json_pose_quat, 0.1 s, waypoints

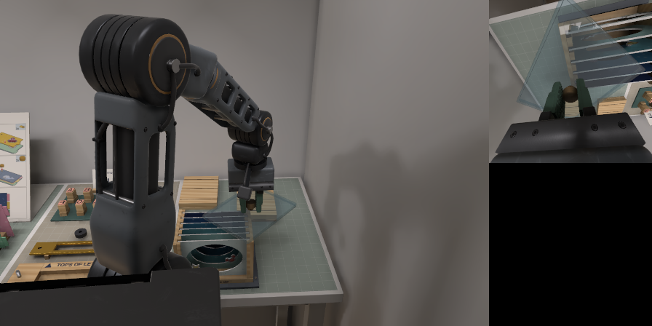R 338 -190 157, 1 -1 -100, 3 100 -1, 23. Camera -345 -112 632, 88 -8 -48, -9 -100 0
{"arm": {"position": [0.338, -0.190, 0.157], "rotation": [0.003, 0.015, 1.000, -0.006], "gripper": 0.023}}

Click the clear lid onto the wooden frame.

{"arm": {"position": [0.326, -0.137, 0.156], "rotation": [0.004, 0.327, 0.945, -0.003], "gripper": 0.000}}
